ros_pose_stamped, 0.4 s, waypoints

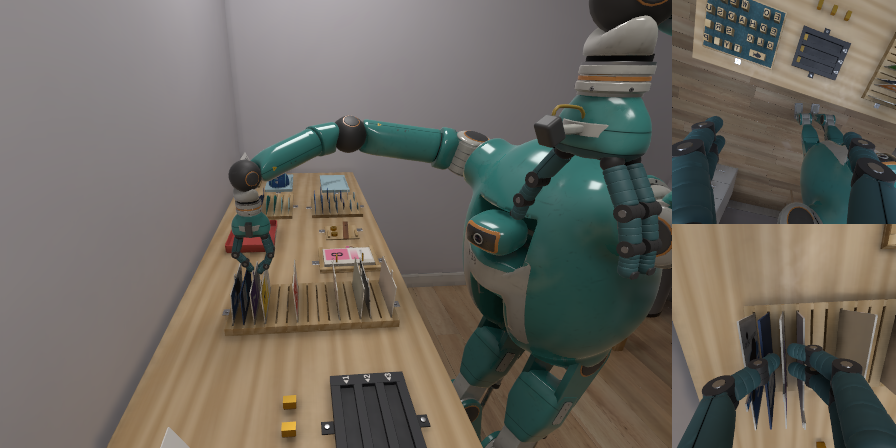R 622 -267 113, -2 0 -100, -97 25 2, 8, tips 0 -13 145, 12 12 146, -12 12 146. L 328 292 407, 0 0 -100, 0 -100 0, 126, tips 0 75 145, 12 -74 147, -12 -74 147. Base. Camera 707 560 580, -31 -86 -40, -94 34 0
right_pose: {position: {x: 0.6220, y: -0.2672, z: 0.1130}, orientation: {x: 0.613, y: -0.790, z: -0.006, w: 0.007}}
right_gripper: {position: 0.0075}
right_thumb: {thumb_x: 0.0000, thumb_y: -0.0130, thumb_z: 0.1451}
right_index: {index_x: 0.0115, index_y: 0.0118, index_z: 0.1462}
right_middle: {middle_x: -0.0115, middle_y: 0.0116, middle_z: 0.1461}
left_pose: {position: {x: 0.3279, y: 0.2918, z: 0.4068}, orientation: {x: -1.000, y: 0.000, z: 0.000, w: 0.000}}
left_gripper: {position: 0.1261}
left_thumb: {thumb_x: 0.0000, thumb_y: 0.0751, thumb_z: 0.1454}
left_index: {index_x: 0.0115, index_y: -0.0741, index_z: 0.1465}
left_middle: {middle_x: -0.0115, middle_y: -0.0741, middle_z: 0.1465}
base: {forward: 0.0000, left: 0.0000, turn_left: 0.000}

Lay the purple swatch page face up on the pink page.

right_pose: {position: {x: 0.6237, y: -0.2571, z: 0.1002}, orientation: {x: 0.608, y: -0.794, z: -0.008, w: 0.006}}
right_gripper: {position: 0.0066}
right_thumb: {thumb_x: 0.0000, thumb_y: -0.0121, thumb_z: 0.1454}
right_index: {index_x: 0.0115, index_y: 0.0107, index_z: 0.1463}
right_middle: {middle_x: -0.0115, middle_y: 0.0106, middle_z: 0.1463}
left_pose: {position: {x: 0.3279, y: 0.2920, z: 0.4066}, orientation: {x: -1.000, y: 0.000, z: 0.000, w: 0.000}}
base: {forward: -0.0004, left: -0.0002, turn_left: 0.000}
